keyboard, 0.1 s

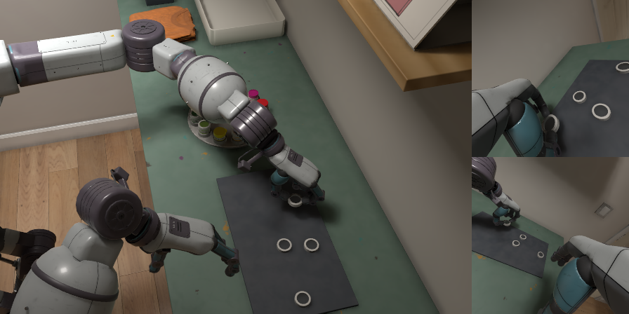R -81 860 495, 0 100 0, 100 0 6, 119, tips 21 -14 152, 30 130 154, 6 130 155. L 158 1025 775, 3 100 0, -97 3 26, 17, tips 25 -32 133, 26 -82 135, 9 -55 79. Base. Camera 1088, 0 74 67, 100 0 0

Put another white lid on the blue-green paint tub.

L> a10 r1 w15 q1 x15
